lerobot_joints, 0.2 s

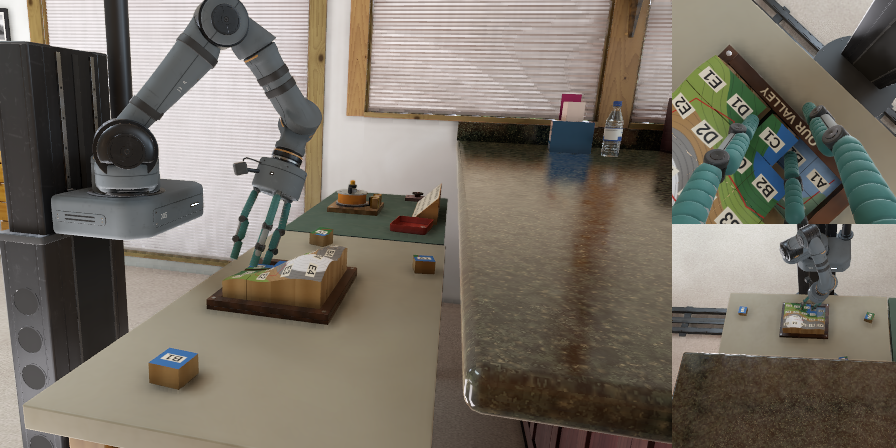R joints 55 -92 30 116 -29 66 -61, 356 -32 54, -21 -35 -91, -98 8 19, 60. Torso joints 677. Base. Camera 726 -951 361, -21 95 -23, 97 22 4
{"j1.pos": 54.7, "j2.pos": -91.5, "j3.pos": 30.2, "j4.pos": 116.0, "j5.pos": -28.9, "j6.pos": 66.5, "j7.pos": -61.1, "grip.pos": 47, "t1.pos": 676.7, "forward.pos": 0.0, "left.pos": 0.0, "turn_left.pos": 0.0}

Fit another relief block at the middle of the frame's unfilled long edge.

{"j1.pos": 55.6, "j2.pos": -91.2, "j3.pos": 29.8, "j4.pos": 116.8, "j5.pos": -29.4, "j6.pos": 65.8, "j7.pos": -61.5, "grip.pos": 47, "t1.pos": 676.7, "forward.pos": 0.0, "left.pos": 0.0, "turn_left.pos": 0.0}
